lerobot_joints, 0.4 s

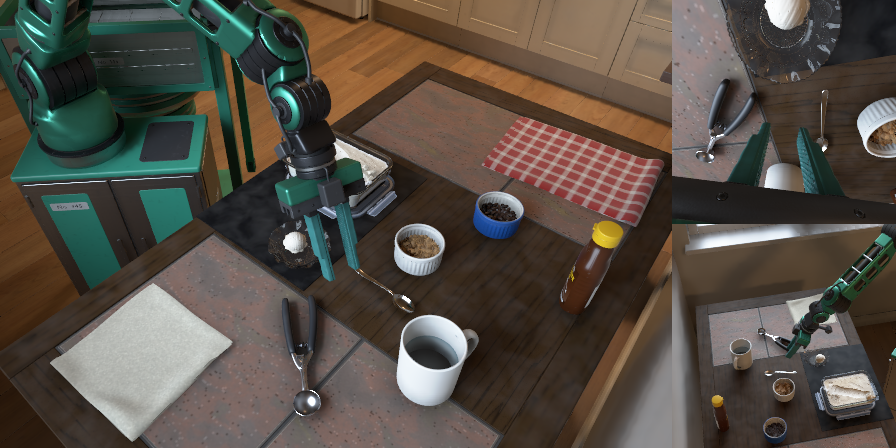R joints -45 32 17 102 24 22 -163, 709 470 835, 38 18 -91, -44 90 0, 37. Camera 1277 411 1506, -70 6 -71, 9 100 0
{"j1.pos": -44.9, "j2.pos": 32.3, "j3.pos": 17.0, "j4.pos": 101.9, "j5.pos": 24.1, "j6.pos": 22.4, "j7.pos": -162.5, "grip.pos": 29}

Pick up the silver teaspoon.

{"j1.pos": -46.0, "j2.pos": 33.8, "j3.pos": 19.5, "j4.pos": 104.2, "j5.pos": 21.5, "j6.pos": 15.6, "j7.pos": -170.2, "grip.pos": 29}
